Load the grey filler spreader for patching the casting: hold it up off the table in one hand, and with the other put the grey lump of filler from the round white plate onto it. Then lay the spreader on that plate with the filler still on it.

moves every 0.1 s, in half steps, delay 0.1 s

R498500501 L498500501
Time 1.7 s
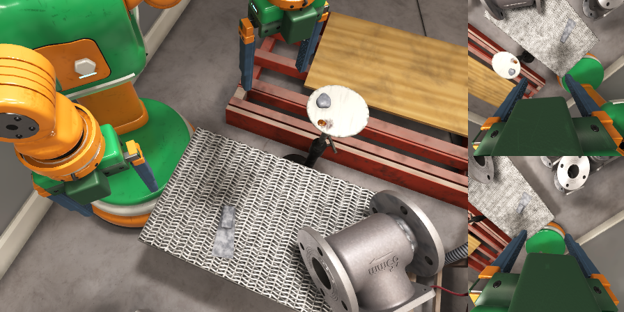C565 R462607283500600500408500461080e412557277 L515598327499600499407499462080e515547378

R494512500498494499500 L498516501499504498500
R485530498493484496493 L501544502498510499494
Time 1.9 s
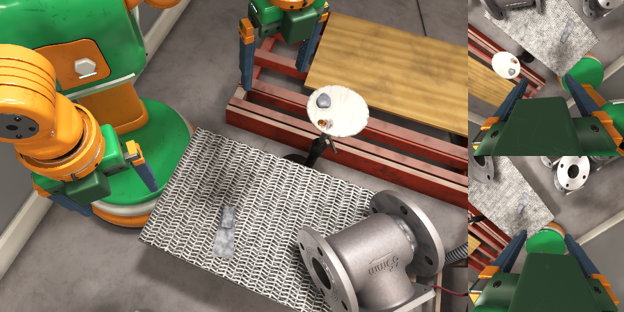C565 R462607283500600500408500461080e412557277 L515598327499600499407499462080e515547378

R476550497488478495500 L503576503496514499500
R470566496488478495493 L503600503495514497496
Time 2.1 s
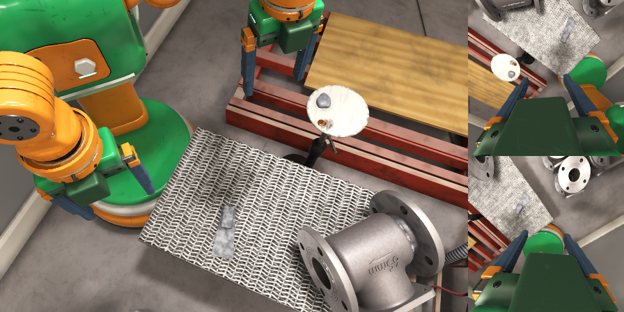C565 R460611283502600496411500455073e410558275 L516604328499600498406499466074e516550378

R465574496490478493500 L500610500497514497500e517544508
R463576496490476493496 L497612497497516497496e512528497
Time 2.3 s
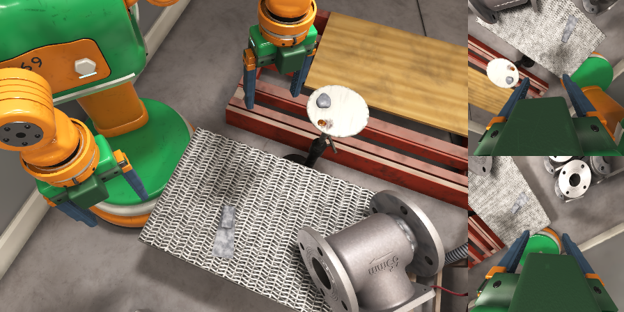C565 R457619282505600492415500448069e406561273 L516616328500600496404499471070e519557380

R463576496490476493500 L492610488497516497500
R465576496490476495496 L483610478496516499496
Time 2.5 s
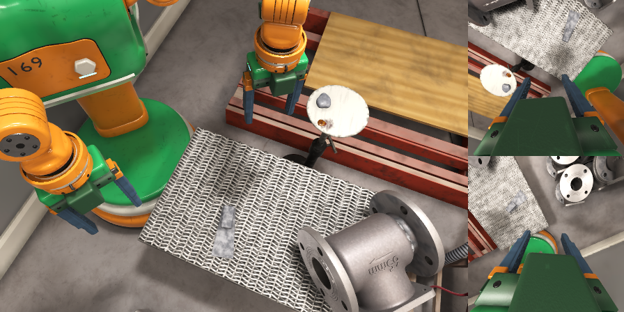C565 R453627281509599488420500440065e402565270 L516628327500600496403499477066e520560380

R465576496492476494500 L473606466496514499500
R465574496491476492496 L468598455495514497496
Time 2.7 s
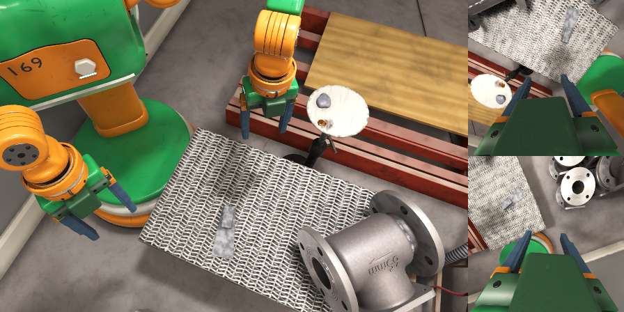C565 R450635281512598486425500434061e397569269 L514639324500600495402499483062e523566377

R465574496491478490500 L461590445495512497500
R465576496491478490496 L455586438496512499497
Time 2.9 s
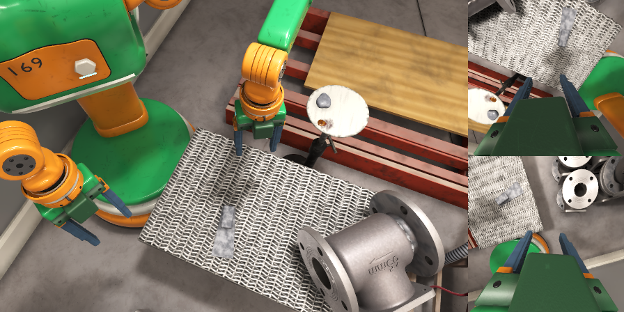C565 R447643280517597484431500427057e393574268 L510649319500600493401499488058e526579372

R465576496491476492500e455540503 L452582435495514497500
R465576496493476492497e452540508 L452582437495514497497
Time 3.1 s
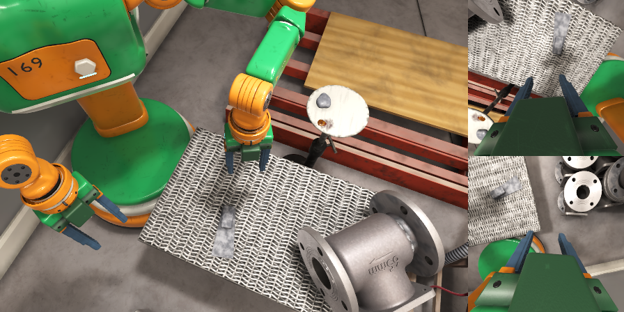C565 R443651280522596483437500422053e387579268 L505658312499600492400499493055e524595366

R467570495493476490500e449536511 L459582445496514499500
R469562494492478488500 L469578457496514499500
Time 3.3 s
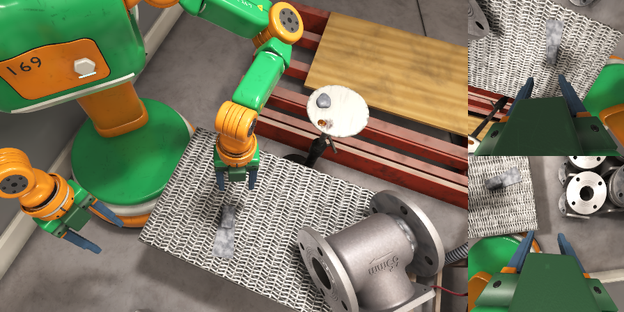C565 R440659279527595483444501417050e383583268 L500667305500600490400499499052e520605360

R474550497493478490500 L479568473494514500500
R481538499493476490500 L490554486494514500500
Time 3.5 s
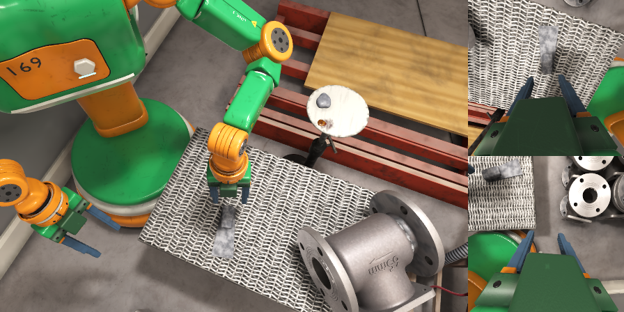C565 R437665278532593483451501413050e377587270 L497675300499599489400500505052e516611356

R487524500495482491500 L497538497496510499500
R493514498496490495497 L500522500498506499497
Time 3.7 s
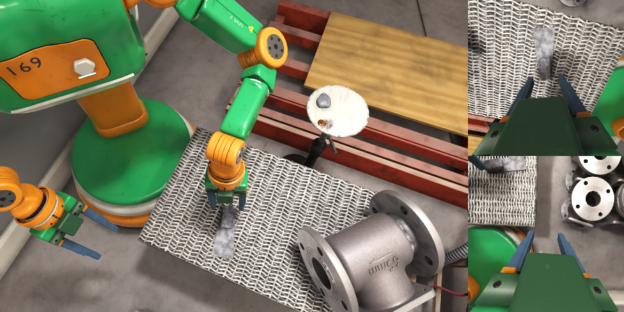C565 R435669278537591483459500409050e373589271 L497680299498599487400500509052e514613355

R498506499499496498497 L500510500500502500497
L501504502500500500500
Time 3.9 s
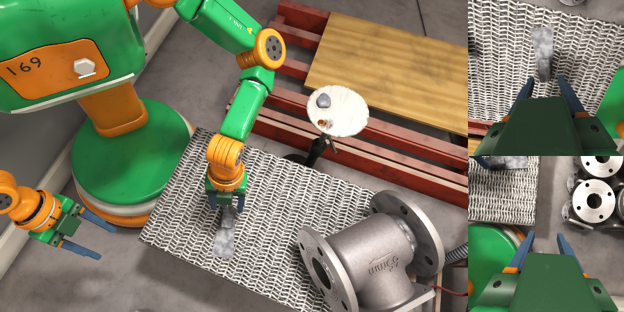C565 R435670278539590484462500408047e370590272 L496682299498599486401500511049e513614355

hold
hold
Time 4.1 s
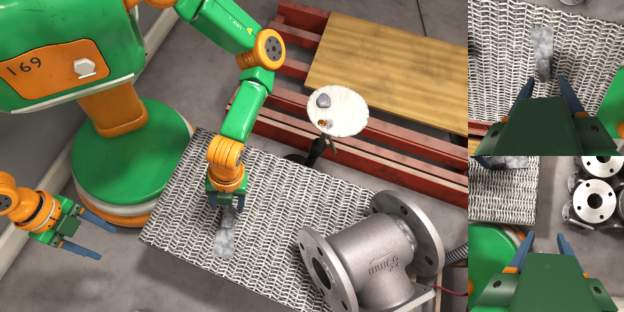C565 R435670278539591484462500408047e370590272 L496682299499599486401500511049e513614355

hold
hold
L500508494
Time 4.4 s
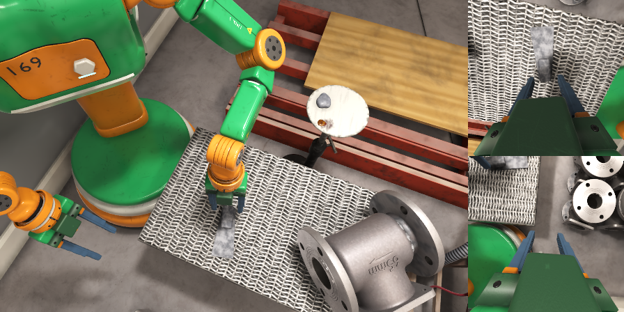C565 R435670278539591484462500408047e370590272 L496682299499599486401500511049e513614355

L502516485500502500500
L502518485500504500500
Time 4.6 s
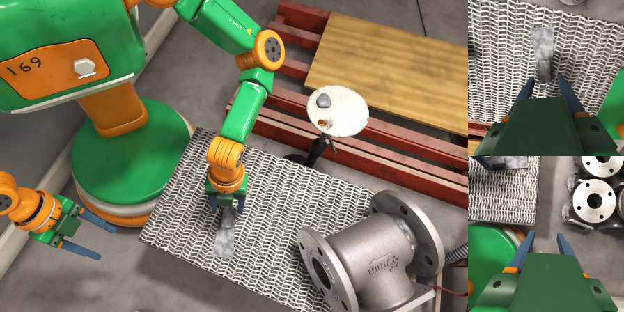C565 R435670278539591484462500408047e370590272 L497683298498599486401500511049e513615355

L501518489
L499514496500502500500
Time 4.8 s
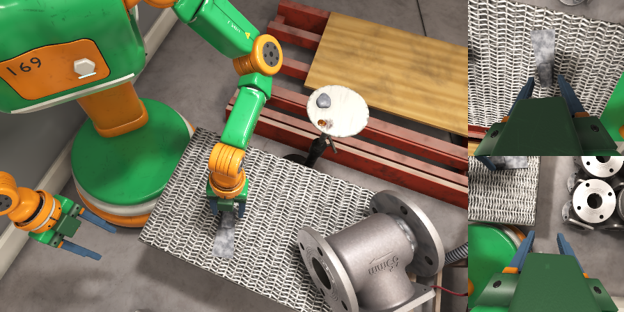C565 R435670278539591484462500408047e370590272 L497685297498599486401500513049e512616353

L500510500
hold
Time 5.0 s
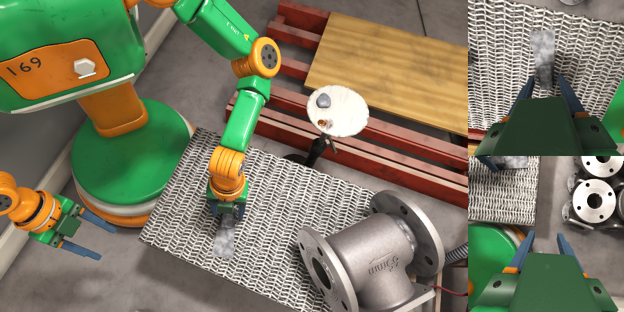C565 R435670278539591484462500408047e370590272 L497687296498599487401500513049e511616352

hold
hold
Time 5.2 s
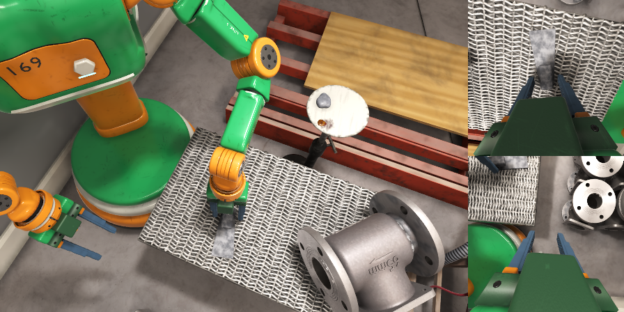C565 R435670278539591484462500408047e370590272 L497687296498599487401500513049e511616352

L500500500500500500460
L500500500500500500460
L498500501498500501460
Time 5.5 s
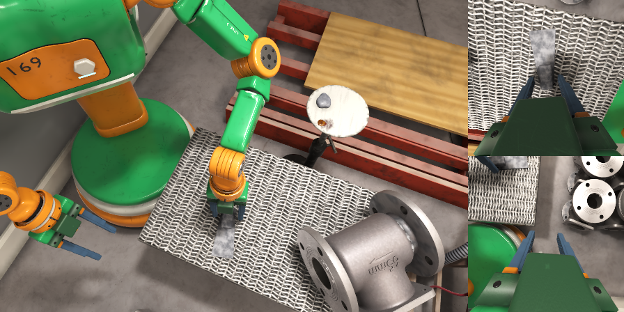C565 R435670278539591484462500408047e370590272 L497687296498599487401500513045e511616352

L498498501498500501473
hold
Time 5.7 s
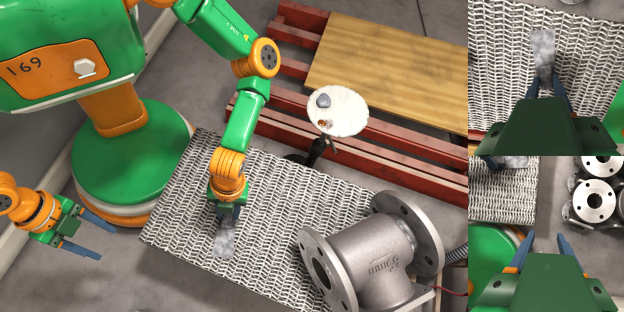C565 R435670278539591484462500408047e370590272 L497687296498599486401500513027e511616352

L500500500
hold
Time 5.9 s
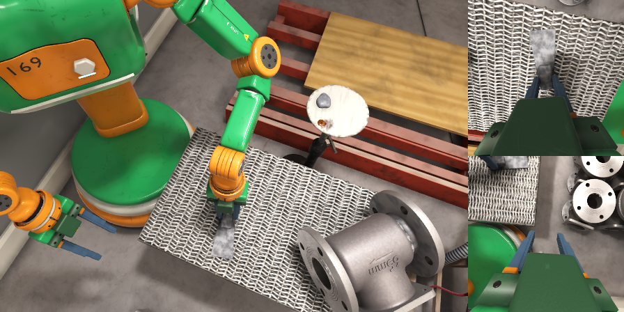C565 R435670278539591484462500408047e370590272 L497687296498599486401500513027e511616353

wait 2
L500488500500486500500
L498476501499468498500
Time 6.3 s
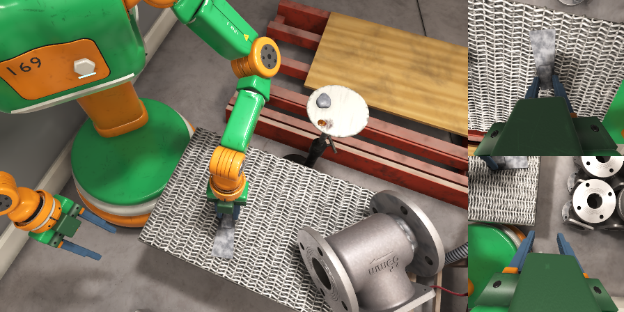C565 R435670278539591484462500408047e370590272 L497687296498599486401500513027e511616353

L487466500499450498500
L474464497500438500500
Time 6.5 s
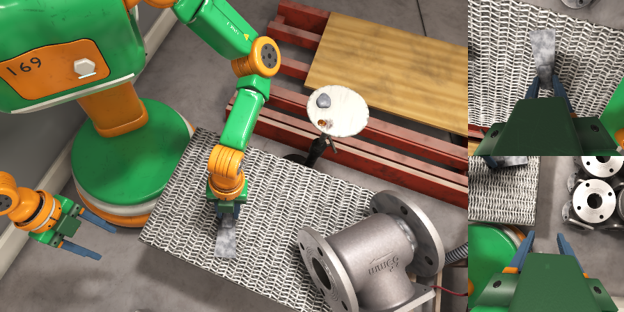C565 R435670278539591484462500408047e370590272 L497685296500599486400500503027e511616353

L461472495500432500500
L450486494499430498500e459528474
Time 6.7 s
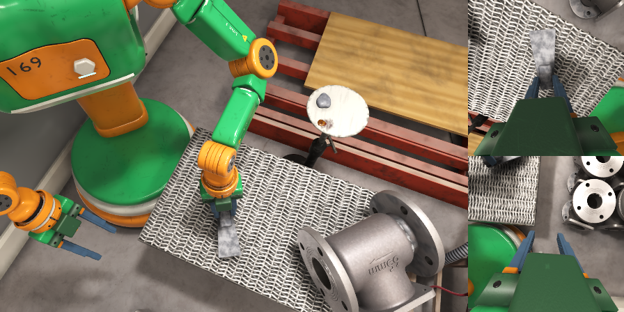C565 R435670278539591484462500408047e370590272 L494681296503599486402500481027e509618352

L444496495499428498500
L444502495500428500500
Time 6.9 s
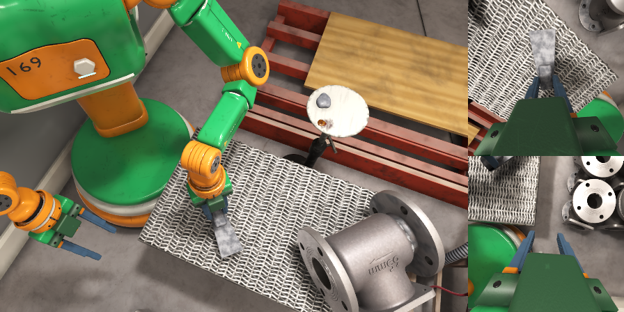C565 R435670278539591484462500408047e370590272 L488679295508599488413501451027e502623348

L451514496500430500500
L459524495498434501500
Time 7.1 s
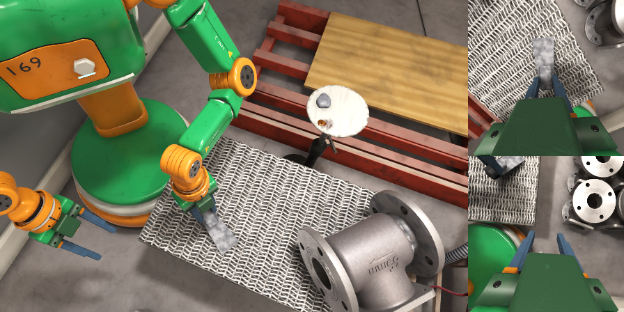C565 R435670278539591484462500408047e370590272 L484679295510599490424501435027e499624347

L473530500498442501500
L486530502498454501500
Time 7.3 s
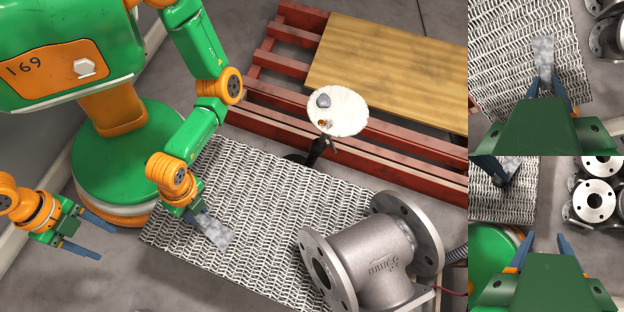C565 R435670278539591484462500408047e370590272 L479682294512599493442501418027e492627345

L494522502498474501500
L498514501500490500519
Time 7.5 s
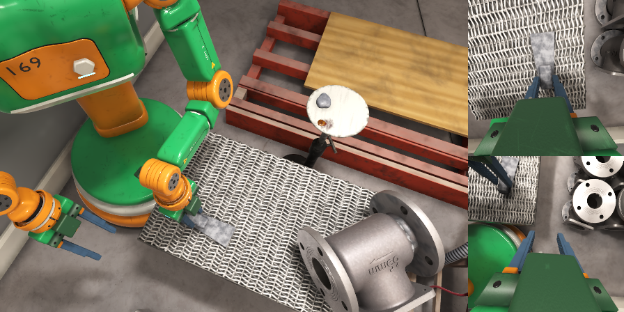C565 R435670278539591484462500408047e370590272 L477686294513599495460500408027e488628345

hold
hold
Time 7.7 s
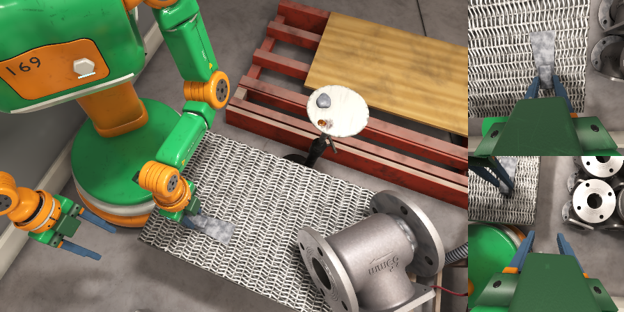C565 R435670278539591484462500408047e370590272 L477686294513599495462500408038e488628345

hold
hold
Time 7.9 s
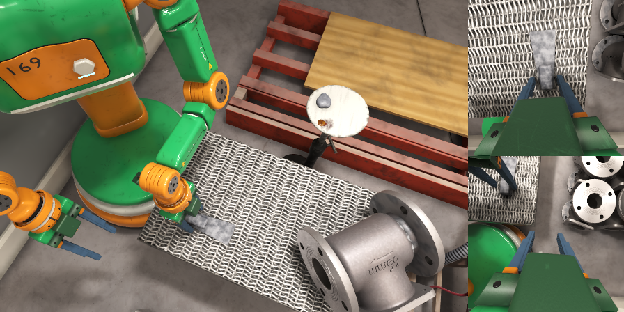C565 R435670278539591484462500408047e370590272 L477687294513599495462501408046e488628345

hold
R503500503 L502474501500506500500
R510500507 L509444504499514498500
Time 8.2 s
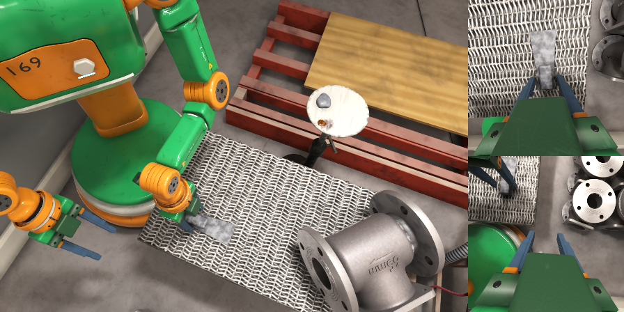C565 R435670278539591484462500408047e370590272 L477686294513599495461501408046e488628345

R517500509 L521422508498524499500
R522500512 L536410515498532499500e553482503
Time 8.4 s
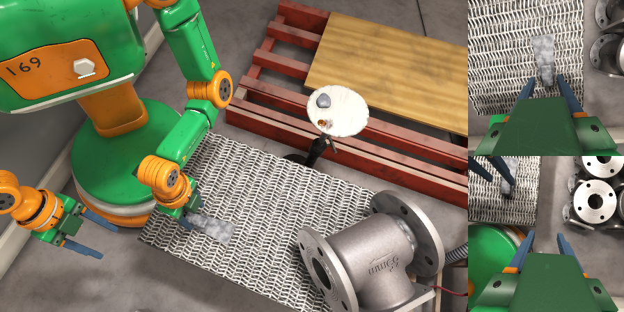C565 R436670279539591484462500408047e371590272 L478679294513599494456500410046e489628345

R530502516 L554412522499536498500e573468508
R535502519 L569422528499538496500e592450517
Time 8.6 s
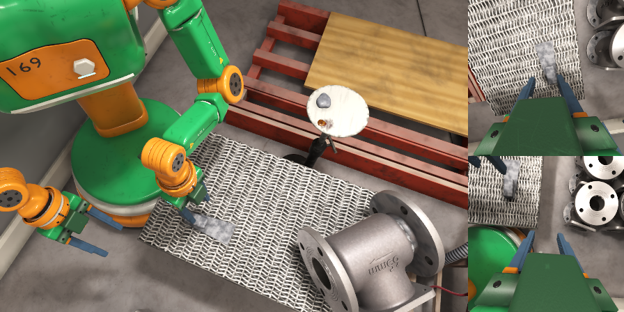C565 R439670280539591484462500408047e374591272 L483669296513599490445499417046e495626346

R539502520 L580434533499538496500e603428532
R539502520498500501500 L587442539501538496503e604410551
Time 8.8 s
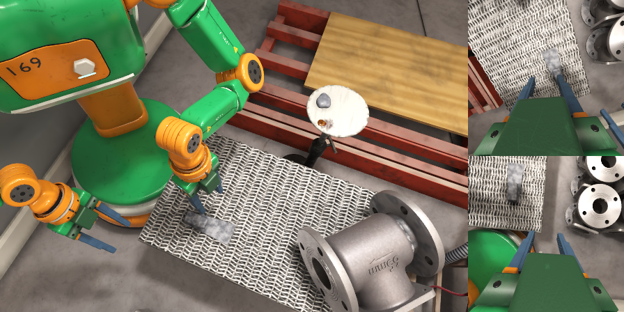C565 R443671282539591484461500408047e378593271 L490662299512598488434499425046e504621348

R540500522 L592452542501538498500e585404571
R537500520 L593458546499538498500e565394585
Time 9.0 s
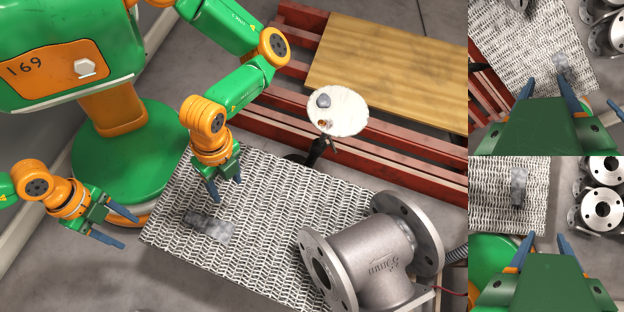C565 R447671284539591483461500408047e383595271 L499656304512598486424500435049e515612353

R535500519 L591462548499536498500
R535502519 L586464550499536496500
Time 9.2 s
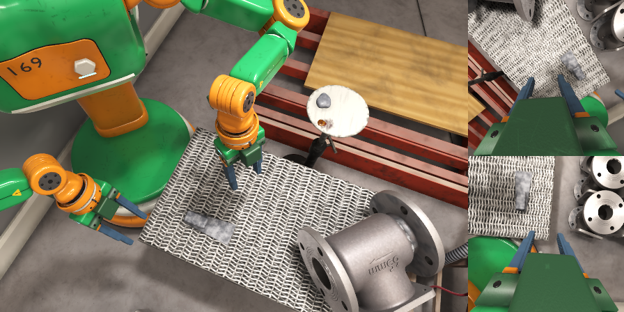C565 R451671286538591483461499408047e387596271 L509652308510598484416499446049e522601362

R532504518 L577470548499536496500e508324556
R532504518 L572472552499536498500
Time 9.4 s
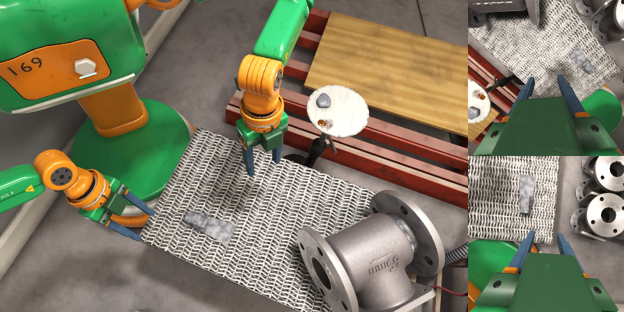C565 R455671288538591483461499408047e391598272 L517649314508598482410499457049e526586371

R532504518 L573474558499532498500
R535506519 L576476567499534498500
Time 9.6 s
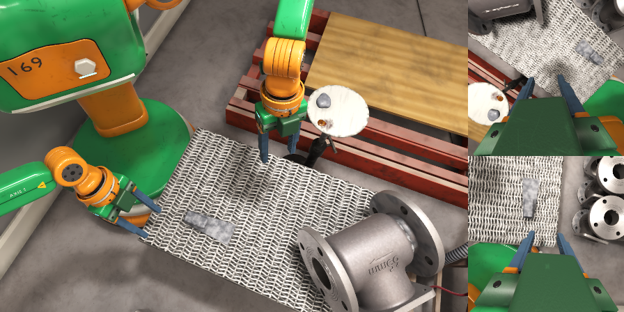C565 R458672290538591483461499408047e395599272 L524647319506598481405499468049e524567375

R535510519e539510513 L573480579498536499500
R535516519e538510516 L569486586498538499500
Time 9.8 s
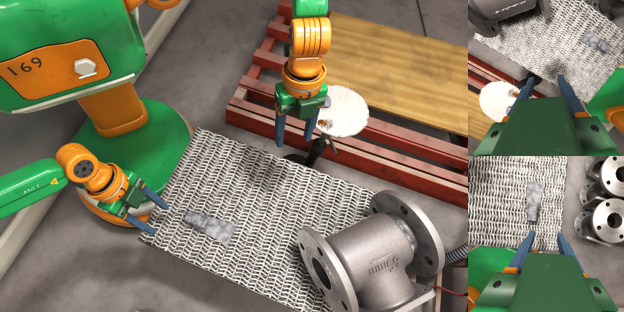C565 R462673292538591483461500408047e399600274 L533644326504598479402499480049e520557377

R532518518 L564494592499540498500
R532522516 L559504593500540500500
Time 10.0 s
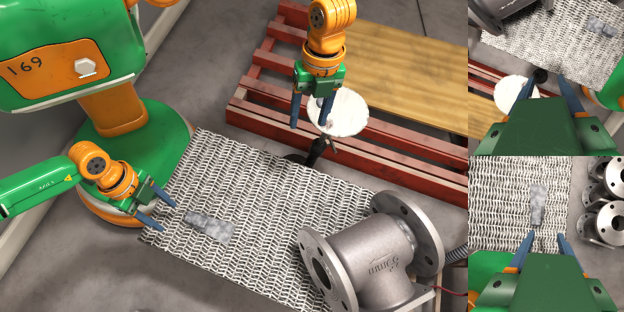C565 R466675294538591483461500408047e403601275 L540643335502597476400500493049e517554382

R527524515 L551512587501538502500
R525524514 L543520577501538502500
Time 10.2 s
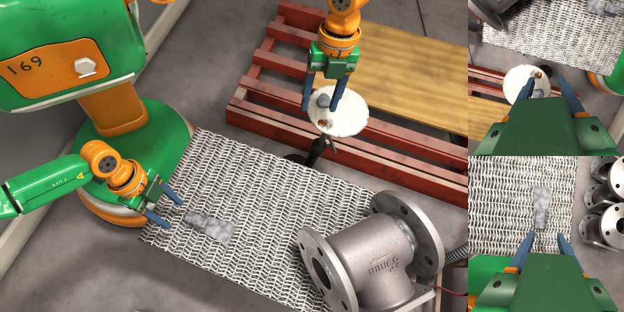C565 R469677295538591484461500408047e406603278 L547644345499597475400500506049e515556386

R518520511 L535526563500540500500
R512516507 L524528545500540500500
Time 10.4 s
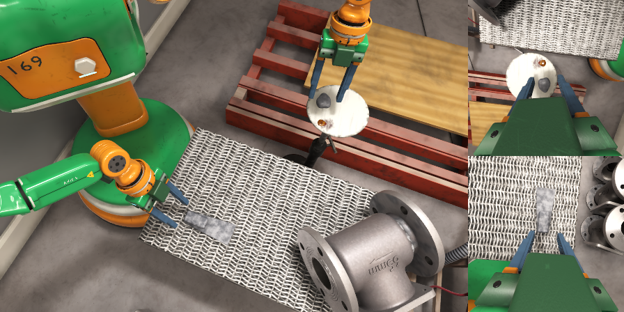C565 R472680297538591484461500408047e409605280 L552646352495597474402500520049e516561388

R507512504 L512524528501534502500
L504516513502520501500
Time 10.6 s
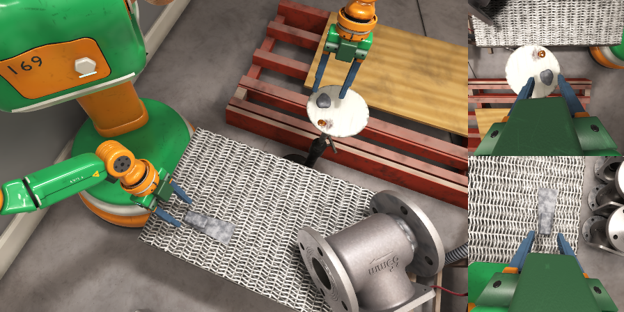C565 R473681297538591484461500408047e410607281 L554649356492596474406501533049e517565387

R501502502 L502508506502508499500
L499504502
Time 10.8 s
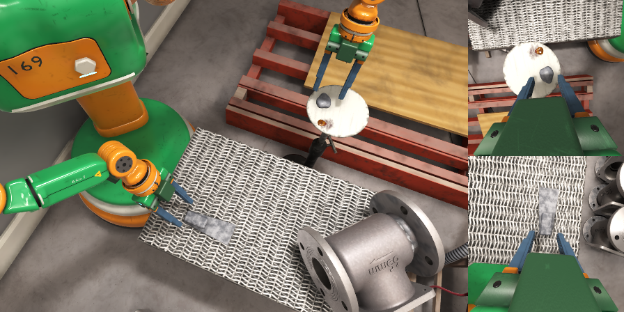C565 R473682298539591484461500408047e410607282 L555650357490596475408500538049e519567386

hold
hold
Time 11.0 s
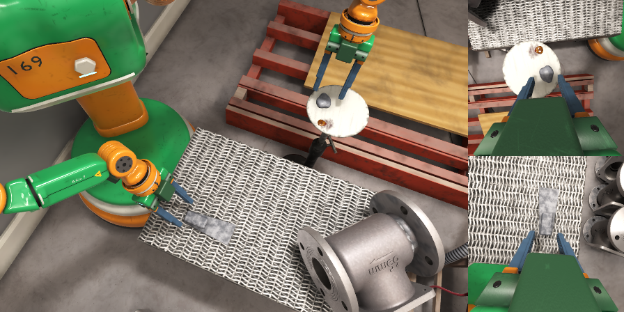C565 R473682298539591484461500408047e410607282 L555650357490596476408500539049e519567386

hold
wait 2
L496498501
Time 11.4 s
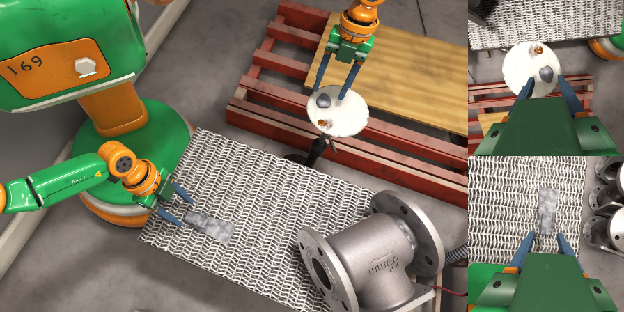C565 R473682298539591484461500408047e410607282 L555651357490597476408500539049e519567386

hold
hold
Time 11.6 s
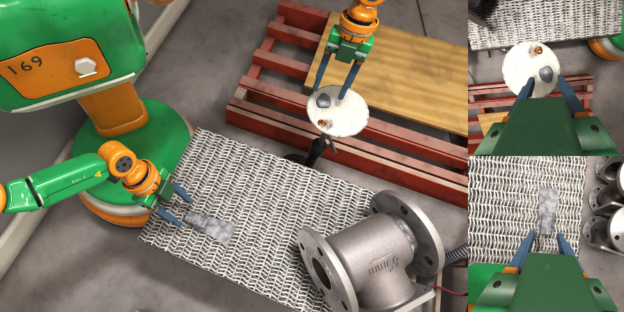C565 R473682298539591484461500408047e410607282 L555650358490597476408500539049e519567386

hold
R505508496 L496508495500502500500
R511516495 L493516492
